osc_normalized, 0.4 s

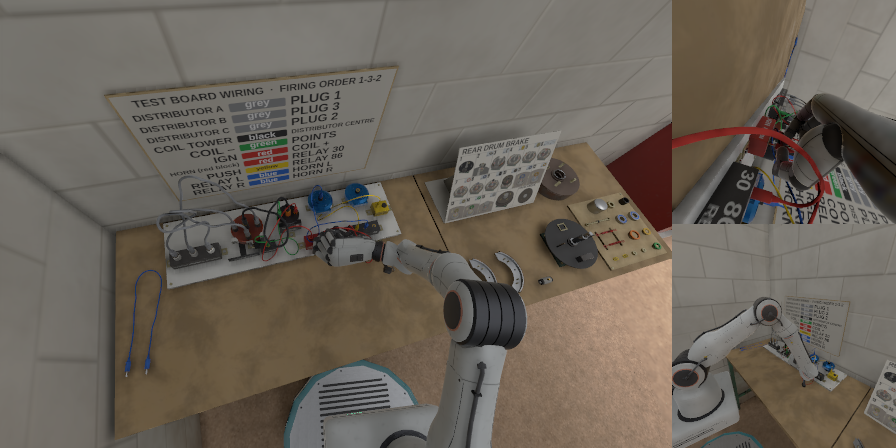R 702 151 77, 80 50 -34, -50 86 8, 0, tips 25 51 155, 26 77 157, 9 65 89, -14 62 79, -31 60 72. Base. Camera 300 244 989, 42 -14 -89, -9 -99 11

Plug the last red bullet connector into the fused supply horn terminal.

[0.015, 0.020, 0.008, 0.039, 0.067, -0.001, 1.00, 0.000, 0.000, 0.000, 0.000, 0.000, 0.000, 0.000, 0.000, 0.000, 0.000, 0.000, 0.000, 0.000, 0.000, 0.000, 0.000, 0.000, 0.000]
